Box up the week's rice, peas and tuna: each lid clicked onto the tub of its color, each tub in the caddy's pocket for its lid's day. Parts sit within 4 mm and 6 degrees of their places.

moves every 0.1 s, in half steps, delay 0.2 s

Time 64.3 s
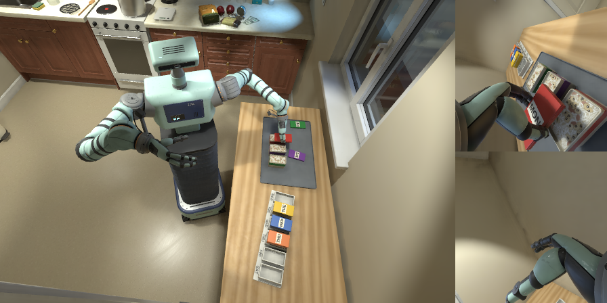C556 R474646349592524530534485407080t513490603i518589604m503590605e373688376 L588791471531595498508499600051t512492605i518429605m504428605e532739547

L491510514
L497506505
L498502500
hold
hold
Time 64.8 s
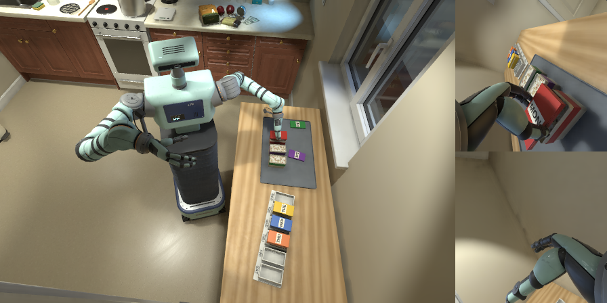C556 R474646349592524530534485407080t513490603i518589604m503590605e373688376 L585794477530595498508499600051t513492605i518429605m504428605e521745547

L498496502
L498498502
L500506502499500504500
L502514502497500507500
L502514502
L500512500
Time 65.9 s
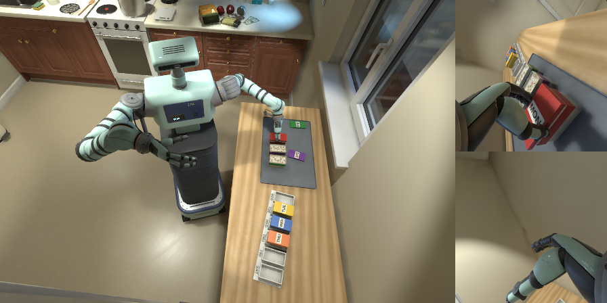C556 R474645349592524530534485407080t513490603i518589604m503590605e373688376 L585799477528596497508501600051t513492605i518429605m504428605e521748546

L500518502500500502500
hold
hold
hold
L500486502
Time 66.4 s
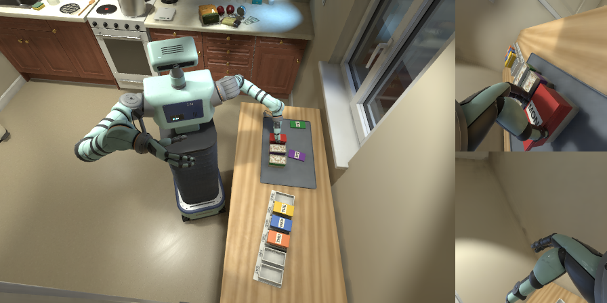C556 R473645349592524530534485407080t513490603i518589604m503590605e373688376 L585801477527596497508501600051t511493604i518429605m503428605e521749545

L500454502e507478513
L501426496t503463491i499524496e513468516
L498410488500502500500e517474511
L496414468500504500500e531480502
L495426444500506500500e548496486
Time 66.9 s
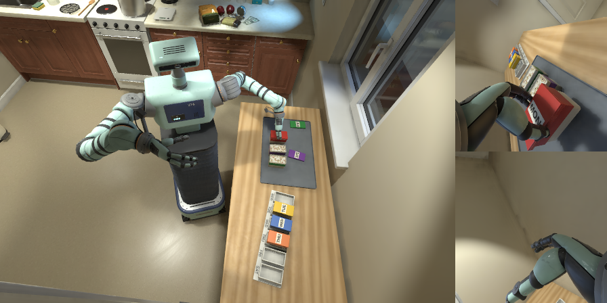C556 R475645349592524530534485407080t513490603i518589604m503590605e374688376 L585790476527596497508500600052t513493605i518429605m504429605e522745547

L497448423500506500500e559516468
L500470408500506500500
L500484400498506500500t501463490
L498492398498506500500e572518442
L496496399498506498500e568520433
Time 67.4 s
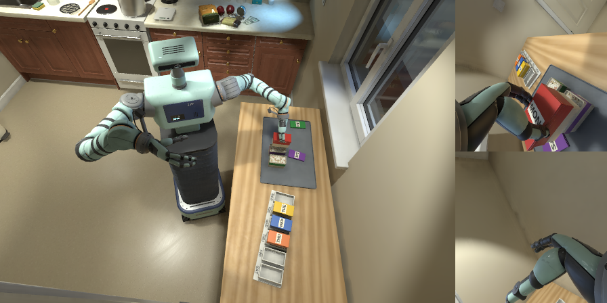C556 R474645349592524529534485407080t513490603i518589604m503590605e373688376 L585776457527596497513500599052t513493605i518429605m504429605e536744542

L494496401500506498500e565516428
L494494401500506500500
L496496399498506500500
L496496401498506500500
L496496401498506498500e541512410
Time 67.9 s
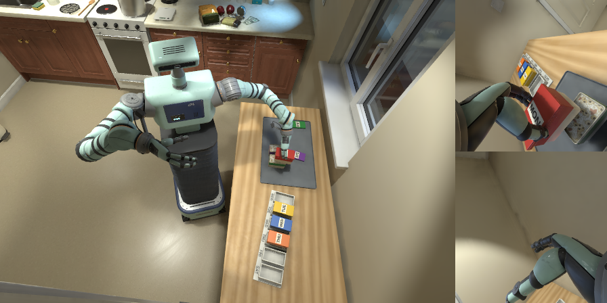C556 R475646349592524529534485407080t513490603i518589604m503590605e373688376 L585776429526596495519500598051t511492604i518429605m504428605e556748523

L496496401498506498500e532516406
L494496399498506500500e527512403
L494496399498506500500e521508402
L494498401498506500500e513508402
L495502407498506498500e503510405
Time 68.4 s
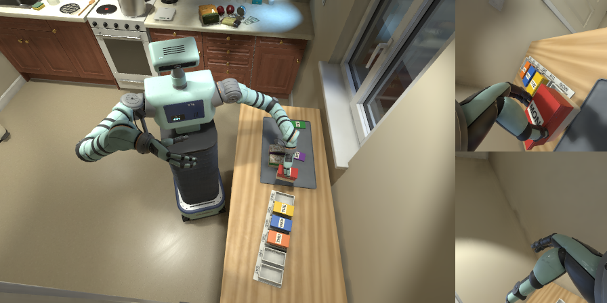C556 R475646349592524529534485407080t513490603i518589604m503590605e373688376 L585777401526596494524500597051t511492604i518429605m504428605e568750498

L495504417
L496506440
L495508464498502500500
L495506485
L495504497
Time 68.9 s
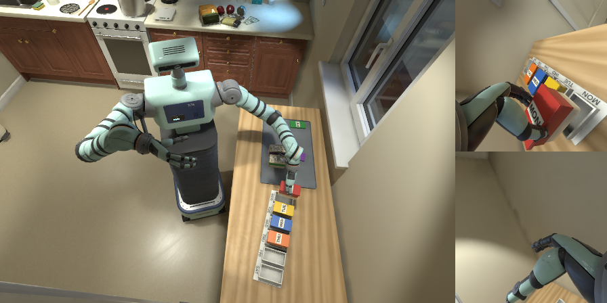C556 R475646349592524530534485407080t513490603i518589604m503590605e373688376 L585779379526596493527500596051t511492604i518429605m504428605e569752475

L498500500
hold
hold
L496494501
L496496501
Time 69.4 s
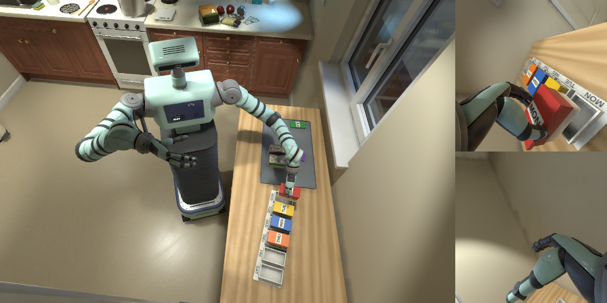C556 R475645349592524529534485407080t513490603i518589604m503590605e373688376 L585780377525596492528501596051t511492604i518429605m504428605e568753473

L493510506500500498500
L487526509499498496500
L491544508
L495556505500500498500
L496548503
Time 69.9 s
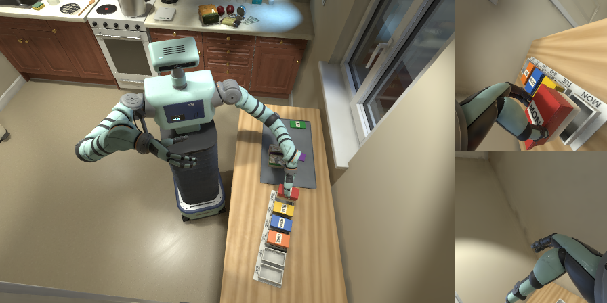C556 R475646349592524530534485407080t513490603i518589604m503590605e373688376 L583785378527596492527501596051t511492604i518429605m504428605e567755474

L498534502
L498524502
L496522503t502472495i500518497m500510498e485516497
L496516503t501490500i500506500m500503500
L496506501t500501500i500499500m500499500
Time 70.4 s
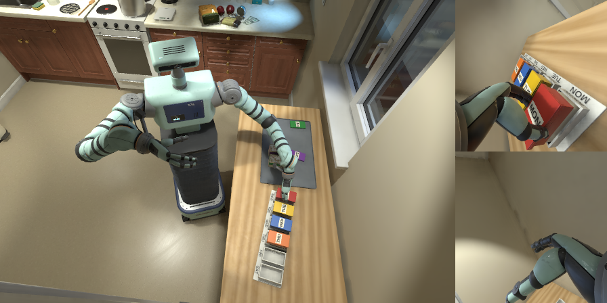C556 R475646349592524530534485407080t513490603i518589604m503590605e373688376 L584797378527596492527501596052t511492604i518429605m504428605e563759475

L498500502t500501500
Li500499500m500499500
Lt502492500i500505500m500503500
Lt502481498i500512499m500506499
L498498500t503470495i499519498m500510498
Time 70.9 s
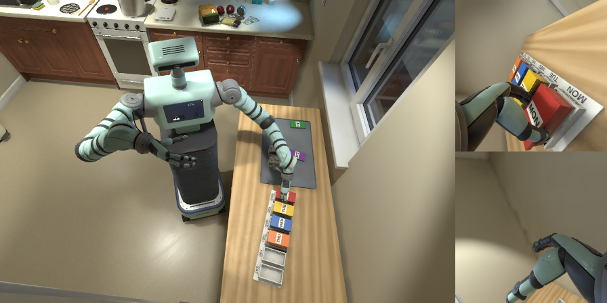C556 R474645349592524530534485407080t513490603i518589604m503590605e373688376 L583799378527596492527501596056t511495604i518427605m504426605e561761474

Lt503468493i499520497m500511498
Lt501484499i500510500m500505500
L498496500t500501500i500499500m500499500
Lt500502500m500499500
L498494502t500502500i500498500m500498500
L499484504t500499500i501500500m500499500
L502468508t501500500i500499500
